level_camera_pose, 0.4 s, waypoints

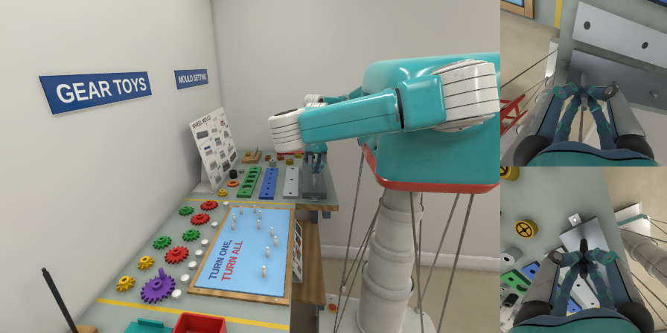R 268 369 1087, 0 100 1, 14 1 -99, 9, tips 0 -11 122, 12 0 123, 0 11 123, -11 0 123. L 220 369 841, 0 100 0, -76 0 65, 8, tips 0 11 123, 10 0 123, 0 -10 123, -11 0 124. Base. Camera 477, -3 37 93, 100 7 0
R567592522500600501514501401009t500500500i500500500m500500500r500500500 L555592460500600500424500565008t500500500i500500500m500500500r500500500 B500500500

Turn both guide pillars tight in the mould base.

R567593521500600500430500428000t500527479i468504474m500464467r532504475 L555592460500600501487499599000t500480487i472500480m500527480r529500478
